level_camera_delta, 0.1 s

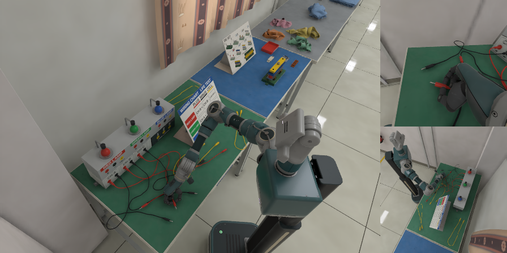R -28 1240 527, 16 88 -45, -94 0 -34, 1, tips 18 35 106, 19 57 108, 6 44 67, -10 40 59, -21 39 54. Base. Camera 1249, 4 76 65, 100 -5 0

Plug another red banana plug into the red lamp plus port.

R499485502500500500499t500505498i500495497m500500499r500501498l500501499 B500500500
